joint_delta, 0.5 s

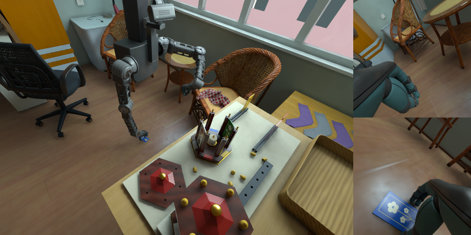R joints -9 4 -24 20 108 -33 -166, 41 -136 14, 2 0 -100, 10 99 1, 67, tips 15 7 124, 23 89 126, 6 88 125, -10 40 66. L joints 79 35 -99 105 110 -104 -128, 344 149 558, -8 2 -100, 94 -34 -8, 0, tips 16 -41 123, 24 -51 125, 6 -49 125, -10 -42 60. Torso joints 12. Base. Camera 754 -913 1438, -28 63 -73, 88 47 7

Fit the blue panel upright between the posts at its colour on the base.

R506494505487502503483504t500497500i500500500m500501500r500500501 L500501500501500499500500t500498499i500500500m500501500r500500500 T499 B500500500
